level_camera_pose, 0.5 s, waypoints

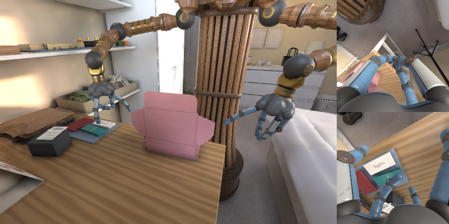R -351 367 786, 2 100 0, -6 0 -100, 171, tips 0 -97 179, 140 0 161, 0 94 179, 20 0 143. L 378 365 550, -20 98 5, 95 20 -23, 131, tips 0 10 179, 13 0 181, 0 -140 160, -13 0 181. Base. Camera 1235, 0 42 91, 100 1 0
R412592447502600500494500400171t500500500i500500500m500500500r500500500 L595591387480598505595520477131t500500500i500500500m500500500r500500500 B500500500

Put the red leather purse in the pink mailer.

R366602455503600499461500408171 L594591387480598505595520477130i497500499m500501500r503500498
